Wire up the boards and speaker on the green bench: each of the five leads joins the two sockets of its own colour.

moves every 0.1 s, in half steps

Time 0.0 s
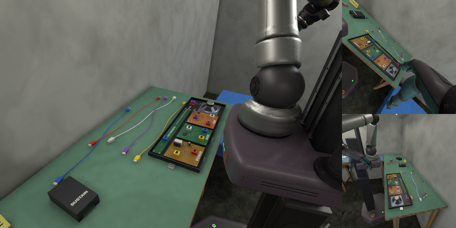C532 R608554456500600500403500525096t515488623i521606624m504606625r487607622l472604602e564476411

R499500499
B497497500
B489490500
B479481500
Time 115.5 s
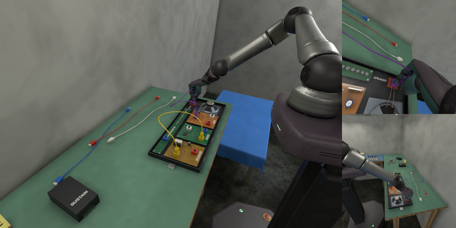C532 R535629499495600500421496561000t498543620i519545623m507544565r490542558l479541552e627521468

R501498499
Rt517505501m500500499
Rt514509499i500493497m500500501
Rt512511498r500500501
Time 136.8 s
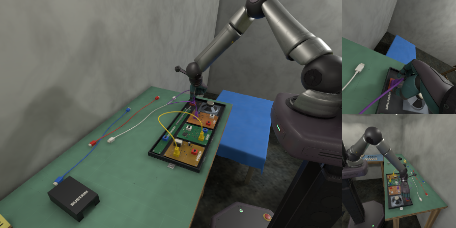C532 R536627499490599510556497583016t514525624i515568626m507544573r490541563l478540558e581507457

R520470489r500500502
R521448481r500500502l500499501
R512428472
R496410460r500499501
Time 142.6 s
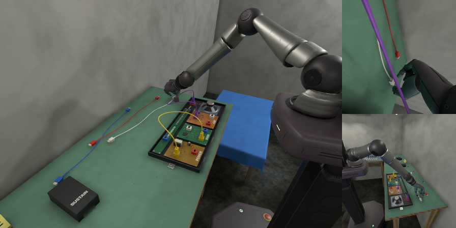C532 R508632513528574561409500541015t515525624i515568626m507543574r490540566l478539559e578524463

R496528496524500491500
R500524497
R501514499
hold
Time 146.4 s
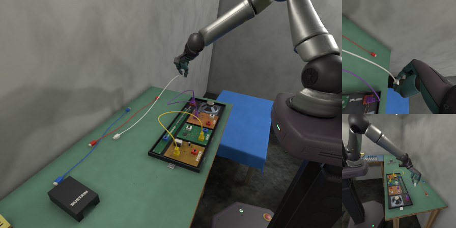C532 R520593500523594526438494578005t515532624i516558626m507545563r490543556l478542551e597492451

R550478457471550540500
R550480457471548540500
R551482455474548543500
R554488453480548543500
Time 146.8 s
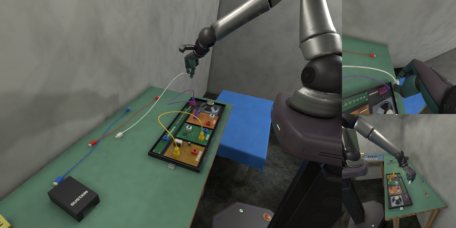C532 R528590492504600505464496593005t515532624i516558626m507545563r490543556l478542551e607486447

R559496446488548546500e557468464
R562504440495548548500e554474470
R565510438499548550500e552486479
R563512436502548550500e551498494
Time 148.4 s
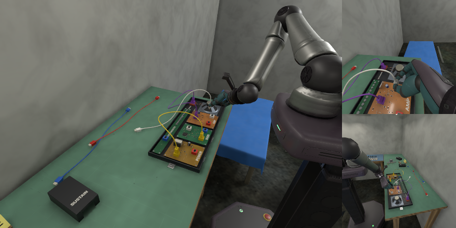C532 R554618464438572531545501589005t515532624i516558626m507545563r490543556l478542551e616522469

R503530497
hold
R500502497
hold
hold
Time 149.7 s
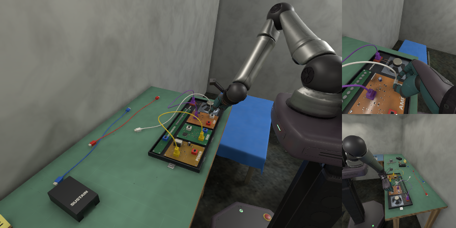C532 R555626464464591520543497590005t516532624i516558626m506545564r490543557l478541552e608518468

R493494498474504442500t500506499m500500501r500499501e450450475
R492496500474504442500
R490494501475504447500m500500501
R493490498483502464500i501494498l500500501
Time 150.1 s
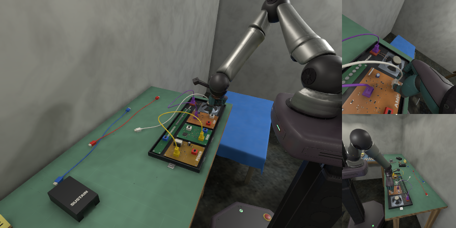C532 R554626464495600507544496590005t515531625i516558626m507545565r490542558l479541552e599511464

R500486497492500486500
R512486495501500501500
R519488491504500510500
R522494488505500512500
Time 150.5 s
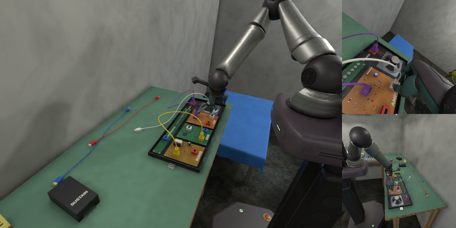C532 R556624463496600507544496590005t515531625i516558626m506545565r490542558l478541553e599509463

R520498489
hold
R507498496
hold
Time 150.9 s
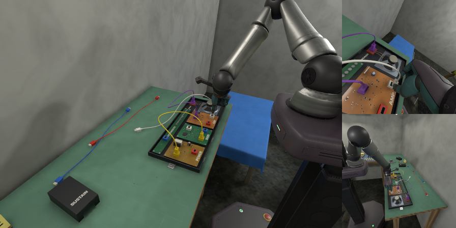C532 R558623462493599508544496590005t515531625i516558626m506545565r490542558l478541553e601508463

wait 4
R501500499
R503500500501500501500
hold
R503500500
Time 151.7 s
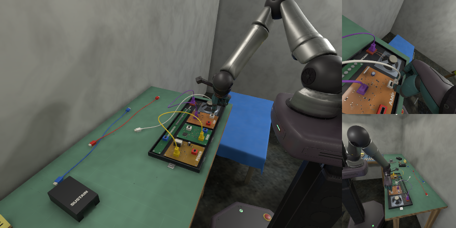C532 R558623463493599508544496590005t515531625i516558626m506545565r490542558l478541553e601508463

hold
hold
Rt501507498
hold
hold
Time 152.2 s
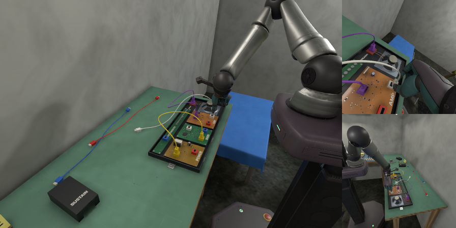C532 R558624463493599508544496590005t515532624i516558626m506545565r490542558l478541553e601508463

hold
hold
hold
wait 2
R500500497504502510500e511508506
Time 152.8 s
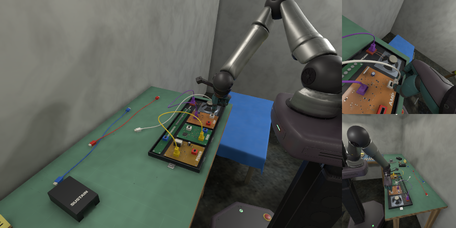C532 R558624463493599508544496590005t515532624i516558626m506545565r490542558l478541553e601508463

R500500494508504520500
R502504496
R503506497505502512500
R501508499
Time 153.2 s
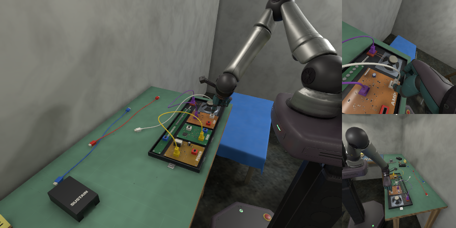C532 R557624462484598512546497589005t515532624i516558626m506545565r490542558l478541553e603510464

R503506500
R501504499
R499504496
R499504496
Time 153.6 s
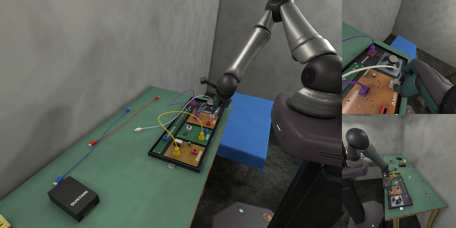C532 R558625462483598512546497589005t515532624i516558626m506545565r490542558l478541553e603511464

R499504499
R501502501
hold
hold
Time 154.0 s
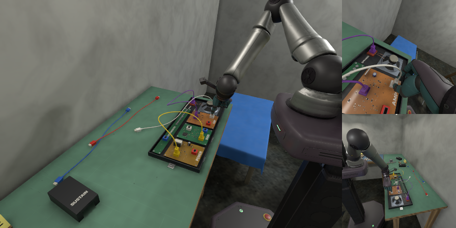C532 R557625462483598512546497589005t516532624i516558626m506545565r490542558l478541553e602511465

R501500499
hold
hold
hold
hold
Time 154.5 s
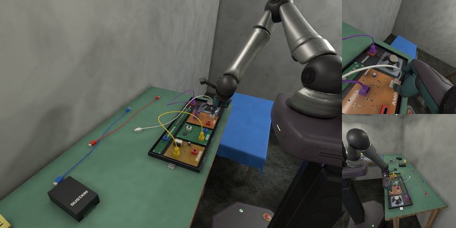C532 R557625462483598512546497589005t516532624i516558626m506545565r490542558l478541553e602511465

hold
R500504500t501515495i502485495m500499501r500500501
R499508499500504500500t503527489i505474488
R497512500501502499500t504536482i507465480m500500499r500500499l501500499
R499514501503492497500r500501498
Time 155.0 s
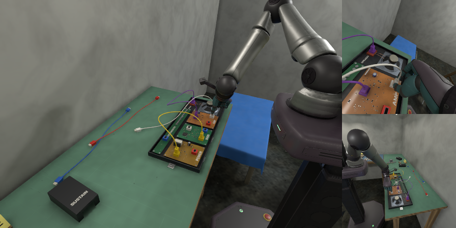C532 R557626463484598513547496588002t516534623i516558626m506544566r490542559l478541553e602512465

R497514503501490499500t504534483i507464479m500501498l500501498
R497514503496494501500i507464480
R497514503494506503500t504533484m500500498r499501499
R496514498497518500500
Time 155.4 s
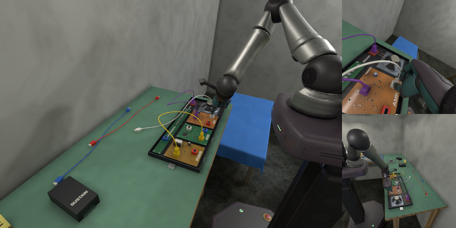C532 R557626463483598512545497589002t516535623i516559626m506545564r490543557l478542551e602512465

R497516494500528500500
R496516493497532500500
R499516493497526500500
R497516494503516497500i507463478
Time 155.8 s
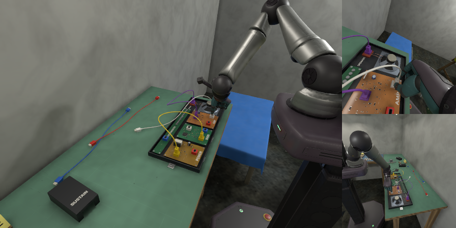C532 R557627463485598514558497581001t514536623i516559626m506545563r490543556l478542551e599514465

R497516494504502496500
R497516497501486499500
R500516500497480500500
hold
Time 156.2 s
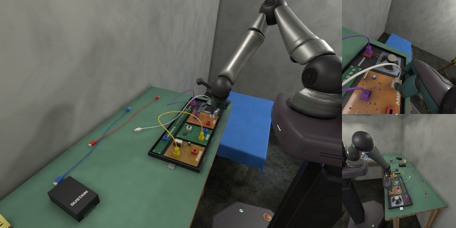C532 R557627463485598515555495583001t514536622i517560626m506545563r490543556l478542551e598513465

hold
hold
hold
R499514499501492499500
R501516499506480497500
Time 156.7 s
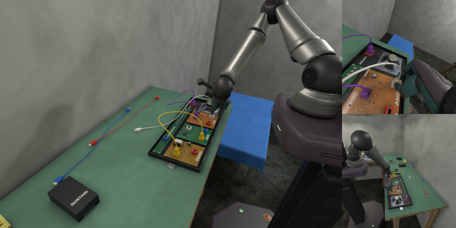C532 R557627463485598514552495585001t514536622i516560626m506545563r490543556l478542551e598513465

R501516499506476497500
R500516500499482501500
R499516499496500501500
R497516494501520499500
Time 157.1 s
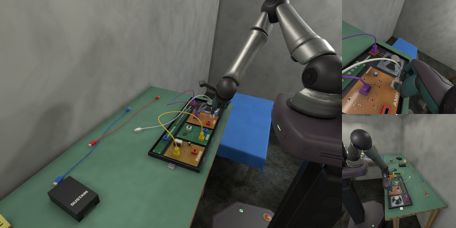C532 R557627463484598514544494590001t516536623i516559626m506545563r490543556l478542551e599512464

R496518490503534497500
R496518490500542500500
R496518490500536500500
R499516490504522496500
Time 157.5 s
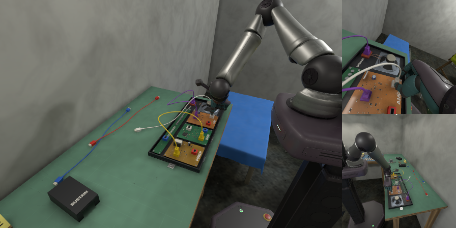C532 R556627462487597519562492578001t513537622i517560626m506545563r490543556l478542551e594515465

R500518492506502495500
R500514497501482499500
R503512500496474501500
hold
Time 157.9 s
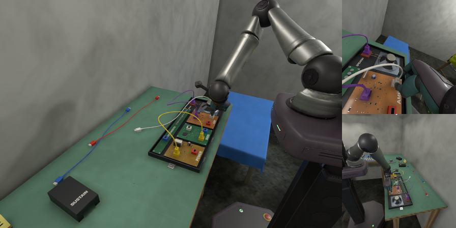C532 R557628462489597522560489580001t513536622i517560626m506545563r490543556l478542551e592515464

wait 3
R499514499
R499516499
hold
hold
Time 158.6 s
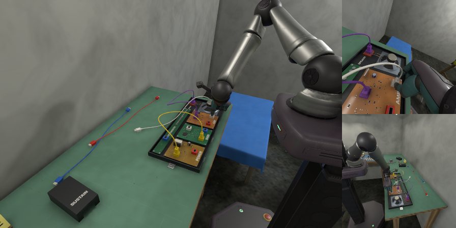C532 R557628462487597520555491583001t514536623i517559626m506545563r490543556l478542551e593515464

R499510499
R499504499
R499496499
R499492499
R499492499
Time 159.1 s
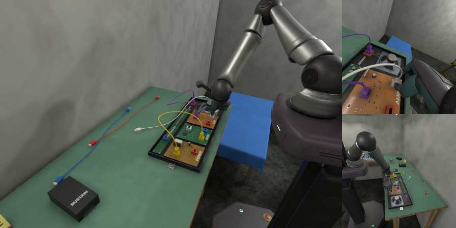C532 R557628462487597519555491583001t514535623i516559626m506545563r490543556l478542551e593514464

hold
hold
R501498499
hold
hold
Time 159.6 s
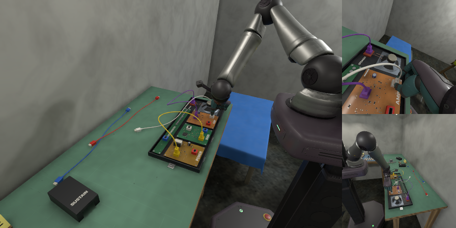C532 R557628462487597519555491583001t513535623i517559626m506545563r490543556l478542551e593513464

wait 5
Rt506532485i506465481
Rt503516494i503482493
R500496497t500499500i500501500
Rt500498500i499502500
Rt500496500i499504500
Rt501492500i499507499m500499503r500499502l500499502
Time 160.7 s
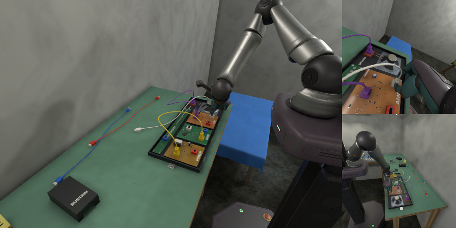C532 R556627462487597519555491583006t513533623i516563626m506545563r490543556l478542551e593513464

Rt501492501i499508499m500499504r500499504l500499503
Rt501495501i499504499m500500507r500498506l501498505
Ri499501500m500500506r500500504l500499503
Rm500500506r500500502l500500503
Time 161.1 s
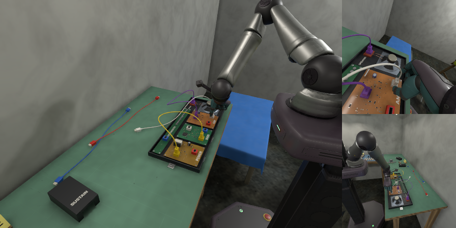C532 R556627462487597519555491583016t515525624i515569625m506544569r490541562l478540556e593513464

Ri500499500m500499504r500500502l500500502
R503496497i500499500m500500502r500500502
R504494496m500500502r500500502l501500501
R513482493l501500501
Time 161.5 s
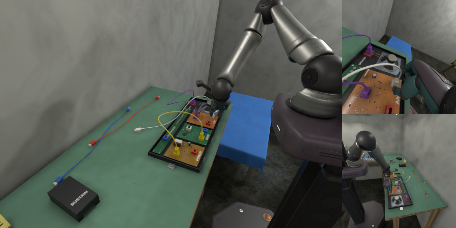C532 R557627462487597519555491583016t515525624i515569625m507543573r490542564l478540558e593513464

R520468489r500499501
R521446481l500499501
R511428471r500499501e525438471
R495408459e520428460
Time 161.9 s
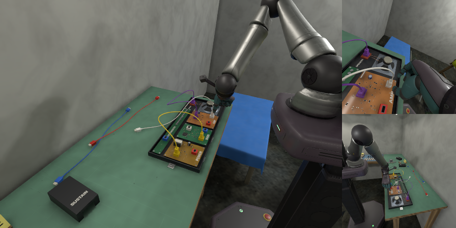C532 R559619459487597519555491583016t515525624i515569625m507543574r490541565l478539559e597505461

R481394450e516420450
R471384445e515416440
R468382448l501500500e520416436
R473396456e524428440
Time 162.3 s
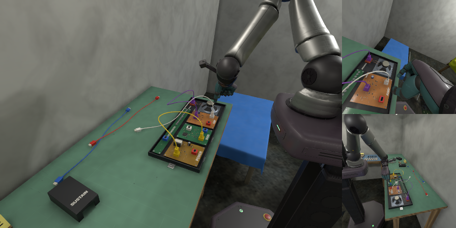C532 R555600451487597519555491583016t515525624i515569625m507543574r490540566l478539559e600491451

R481418468e523446451
R491446481e520468468
hold
hold
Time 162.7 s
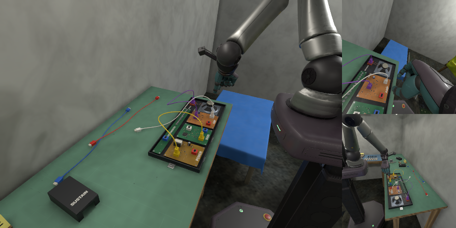C532 R552589446487597519555491583016t515525624i515569625m507543574r490540566l479539559e603484444

hold
hold
hold
R499500499
R493500498497506500500
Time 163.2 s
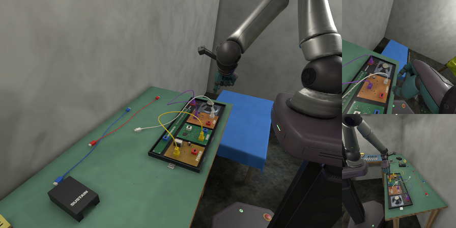C532 R552588446487597519555491583016t515525624i515569625m507543574r490540566l479539559e603484444

R480500496494514500500
R458500495489530502500
R437500493481546503500
R422502493477556505500
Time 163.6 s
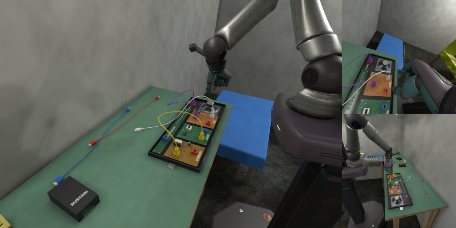C532 R544589445489598513570498571016t515525624i515569625m507543574r490540566l479539559e598487447

R415504494476562503500
R413504491476564503500e431558528
R411502492474566505500e434562526
R413502491474564505500e440562523
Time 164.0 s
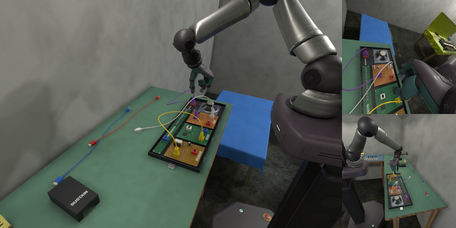C532 R529589444490599503592508539016t515525624i515569625m507543574r490540566l479539559e586496451

R414502492474564505500
R415504491474564505500
R414508492474564505500
R410518491474564505500
